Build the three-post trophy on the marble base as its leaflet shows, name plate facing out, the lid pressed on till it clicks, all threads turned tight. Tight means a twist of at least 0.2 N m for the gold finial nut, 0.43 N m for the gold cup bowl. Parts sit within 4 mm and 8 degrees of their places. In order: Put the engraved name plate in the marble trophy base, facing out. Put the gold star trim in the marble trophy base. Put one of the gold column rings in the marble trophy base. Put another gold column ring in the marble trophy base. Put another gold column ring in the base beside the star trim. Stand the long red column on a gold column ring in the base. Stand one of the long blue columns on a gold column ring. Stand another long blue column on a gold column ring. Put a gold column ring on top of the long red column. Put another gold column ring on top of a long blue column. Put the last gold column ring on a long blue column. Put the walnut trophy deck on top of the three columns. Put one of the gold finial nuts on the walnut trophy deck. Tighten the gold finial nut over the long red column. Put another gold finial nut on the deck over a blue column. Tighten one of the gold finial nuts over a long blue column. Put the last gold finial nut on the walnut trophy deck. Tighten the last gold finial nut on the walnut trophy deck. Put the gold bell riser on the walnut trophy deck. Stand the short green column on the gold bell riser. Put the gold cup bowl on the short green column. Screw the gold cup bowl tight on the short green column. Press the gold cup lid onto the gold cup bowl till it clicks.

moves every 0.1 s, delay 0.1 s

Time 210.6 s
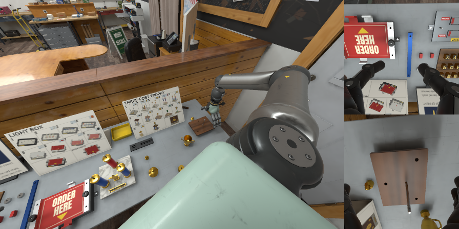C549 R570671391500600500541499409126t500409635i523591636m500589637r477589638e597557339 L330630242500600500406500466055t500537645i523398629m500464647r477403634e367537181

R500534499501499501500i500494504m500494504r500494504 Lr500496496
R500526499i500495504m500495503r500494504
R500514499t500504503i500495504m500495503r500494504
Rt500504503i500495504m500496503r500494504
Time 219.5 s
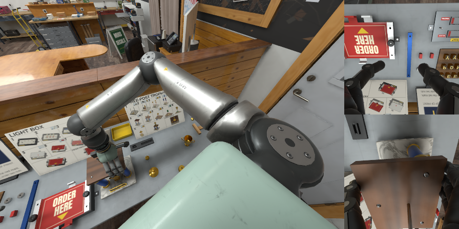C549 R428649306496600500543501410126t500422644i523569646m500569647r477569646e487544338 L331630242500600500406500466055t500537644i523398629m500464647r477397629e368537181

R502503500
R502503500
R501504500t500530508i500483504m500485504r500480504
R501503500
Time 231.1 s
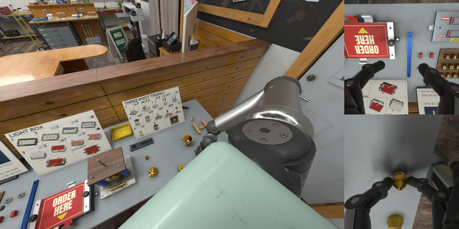C549 R545686320500600500558500419021t500477645i523582643m500516646r477586641e600563337 L330630242500600500406500466055t500537645i523398629m500464647r477397629e367537182

R464480498500483500500
R449475498500475500500i500498501r500497502
R441472498500470499500
R439471497500466499500e430504535
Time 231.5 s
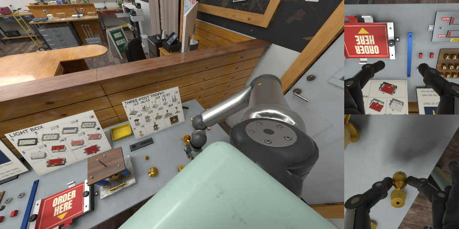C549 R528677320499600500579501439021t500477645i523580644m500516646r477582644e590566344 L330630242500600500406500466055t500537645i523398629m500464647r477397629e367537182

R438471496500463500500i500499500r500501499e425498529
R439472495500462500500e427493522
R437472495500459500500e424487516
R438473495499458500500i500499500r500498500e425476509
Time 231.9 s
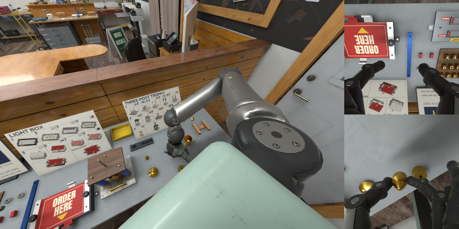C549 R497663319500600500600500500021t500477645i523579645m500516646r477582643e551564358 L331630242500600500406500466055t500537644i523398629m500464647r477397629e367537181

R440474495499459500500e432473502
R438474496500458501500r500496501e433466495
R438475495500457501500e437468489
R438476495500458501500e443474484
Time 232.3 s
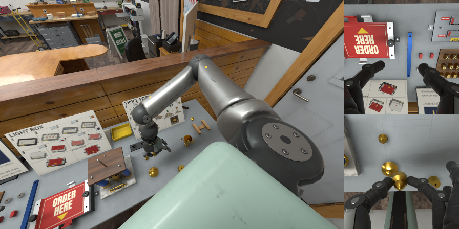C549 R470653317501600500580499560021t500477645i523578645m500516646r477578644e522550356 L331630242500600500406500466055t500537645i523398629m500464647r477397629e368537181

R437476495499459501500
R437477495499460501500
R438479495500462501500
R438480494500465501500
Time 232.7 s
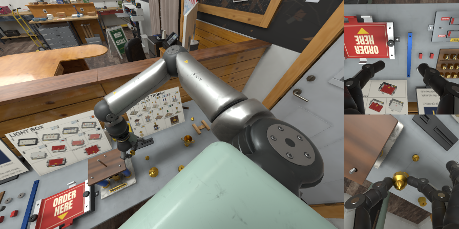C549 R442643315501600500532500595021t500477645i523578645m500516646r477578644e500542347 L331631242500600500406500466055t500537644i523398629m500464647r477397629e368538181

R438482494500468501500
R444488494500473501500
R457494496500480501500
R476501498500488501500
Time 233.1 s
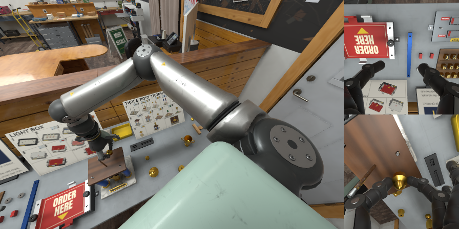C549 R419638313501600500494500600021t500477645i523578645m500516646r477578644e485538335 L331631242500600500406500466055t500537645i523398629m500464647r477397629e368538182

R488505498500493501500
R495504498
hold
hold
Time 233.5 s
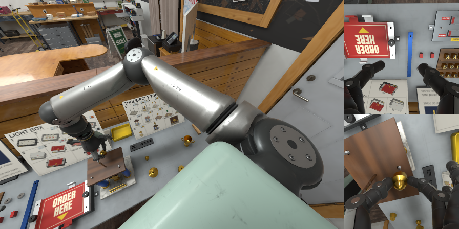C549 R413639313500600499484501599021t500477645i523578645m500516646r477578644e479539330 L331630242500600500406500466055t500537645i523398629m500464647r477397629e367537181

hold
hold
hold
hold
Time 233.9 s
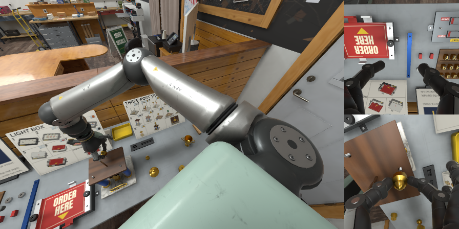C549 R414639313501600500485500599021t500477645i523578645m500516646r477578644e480539330 L331630242500600500406500466055t500537644i523398629m500464647r477397629e368537181

R501506499501500502500
R499511498501501502500
R500508498
R502502499500500501500
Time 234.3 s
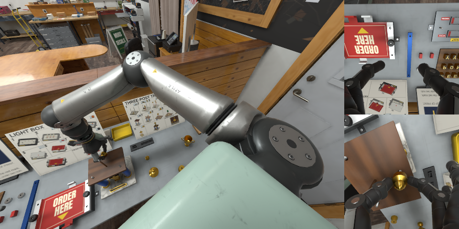C549 R413643312500600500486500599021t500477645i523578645m500516646r477578644e479541329 L331630242500600500406500466055t500537644i523398629m500464647r477397629e368538181

hold
hold
R502499500
R501500500500499501500
R501501500
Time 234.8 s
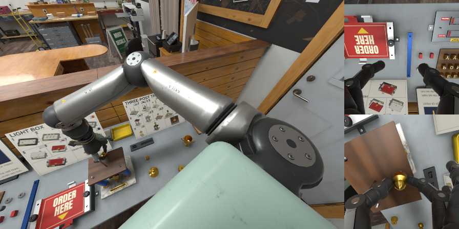C549 R413643312499600500486500599021t500477645i523578645m500516646r477578644e479541330 L331630242500600500406500466055t500537644i523398629m500464647r477397629e368537181

R501502500500499501500
R501503500
R502503500
R502499500
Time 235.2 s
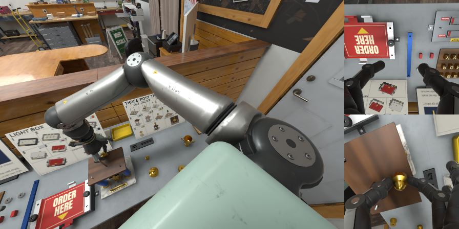C549 R413644313498600500485500599021t500477645i523578645m500516646r477578644e479542330 L331630242500600500406500466055t500537644i523398629m500464647r477397629e368538182

hold
hold
hold
hold
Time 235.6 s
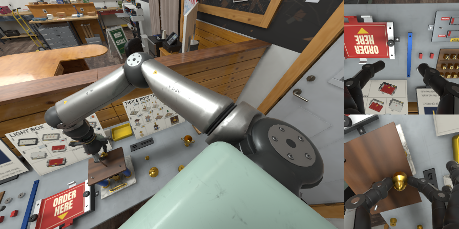C549 R413644313498600500485500599021t500477645i523578645m500516646r477578644e480542330 L331631242500600500406500466055t500537644i523398629m500464647r477397629e368538182

hold
R501496500
R501494500
R502495499
hold
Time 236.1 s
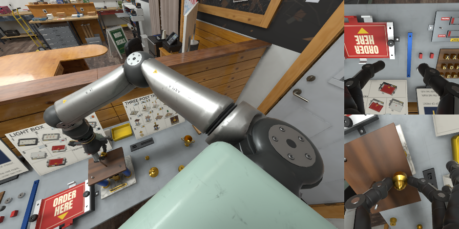C549 R413642313498600500485499599021t500477645i523578645m500516646r477578644e480541330 L331630242500600500406500466055t500537644i523398629m500464647r477397629e368538181

hold
hold
hold
R502499500
hold
R503499500
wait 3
R502500500
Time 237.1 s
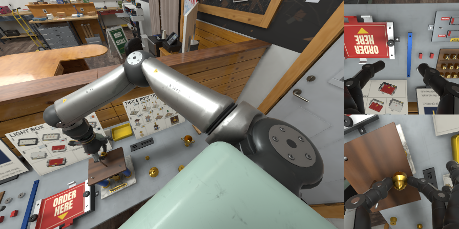C549 R413642313498600500485499599021t500477645i523578645m500516646r477578644e480541330 L331630242500600500406500466055t500537644i523398629m500464647r477397629e368538181

R501501499501500500500
R501503499
R502504499
R502504500
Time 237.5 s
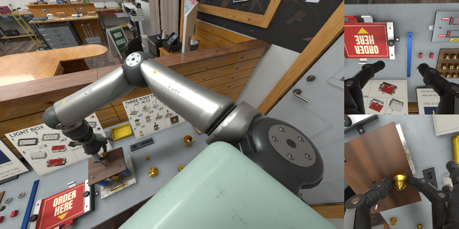C549 R413644313498600501485499599021t500477645i523578645m500516646r477578644e479541330 L331630242500600500406500466055t500537644i523398629m500464647r477397629e368537181

R502499500
hold
hold
hold
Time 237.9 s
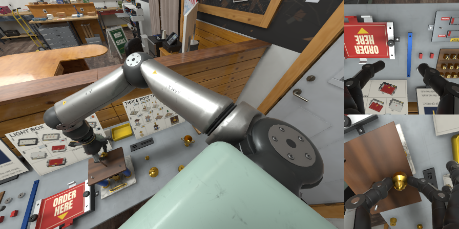C549 R413644313498600501485499599021t500477645i523578645m500516646r477578644e479542330 L331630242500600500406500466055t500537644i523398629m500464647r477397629e368538182

hold
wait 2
R502496500
R502494500
hold
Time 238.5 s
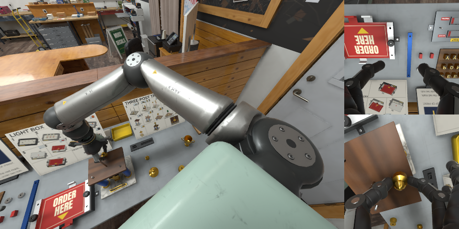C549 R413643313498600501485499599021t500477645i523578645m500516646r477578644e479541330 L331630242500600500406500466055t500537644i523398629m500464647r477397629e368538181

hold
R502498499
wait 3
R501500500
R500501499499501500500
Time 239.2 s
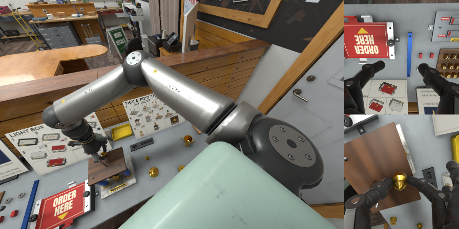C549 R413642312498600501485499599021t500477645i523578645m500516646r477578644e479541330 L331630242500600500406500466055t500537645i523398629m500464647r477397629e368537181

R500503499
R501504500
R502504500
R502503500
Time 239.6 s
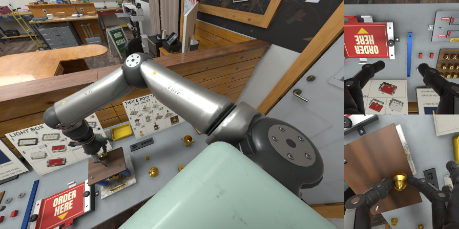C549 R412644312499600500486500599021t500477645i523578645m500516646r477578644e479542330 L331630242500600500406500466055t500537644i523398629m500464647r477397629e368538181

R502503500
R502504500
R502504499
R502504499
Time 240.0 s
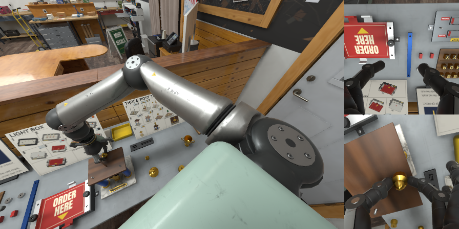C549 R412646312498600500486499599021t500477645i523578645m500516646r477578644e479543329 L331630242500600500406500466055t500537644i523398629m500464647r477397629e368538181

R502499500
Rm500485495r500500501
hold
hold
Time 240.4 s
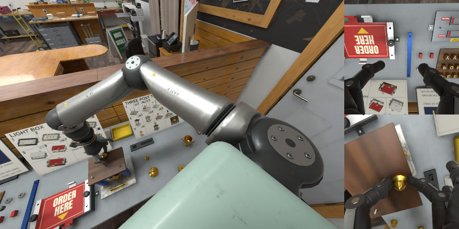C549 R412646313499600500486500599021t500477645i523578645m500516646r477578645e479543329 L331631242500600500406500466055t500537644i523398629m500464647r477397629e368538182

hold
hold
R503499499500522500500
R503499499500545499500
R503499499499553499500e499512500
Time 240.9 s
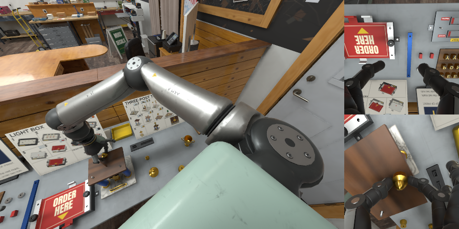C549 R413646313499600501509499600021t500477645i523578645m500516647r477578645e479544330 L331630242500600500406500466055t500537645i523398629m500464647r477397629e368538182

R503499499500555500500e498504498
R503499499500554500500e497499496
R503499499500553500500e497498496
R503499499500554499500e497501497
